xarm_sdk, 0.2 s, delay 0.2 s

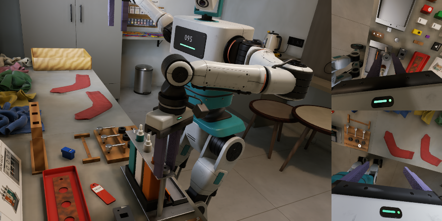R 330 -282 1194, 0 0 -100, 0 -100 0, 128. L 492 413 945, 0 0 -100, 95 31 0, 37. Base. Camera 844 889 1362, -53 -75 -40, -84 53 10
right.set_servo_cartesian([329.8, -282.5, 1194.2, 180.0, 0.0, 0.0])
right.set_gripper_position(850)
left.set_servo_cartesian([492.2, 412.7, 944.6, 180.0, 0.1, 108.1])
left.set_gripper_position(246)
base.move(0.0, 0.0, 0.0)

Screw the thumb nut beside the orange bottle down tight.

right.set_servo_cartesian([330.2, -282.5, 1194.1, 180.0, 0.0, 0.0])
left.set_servo_cartesian([492.2, 412.7, 944.6, 179.9, 0.0, 159.8])
base.move(0.1, 0.0, 0.0)
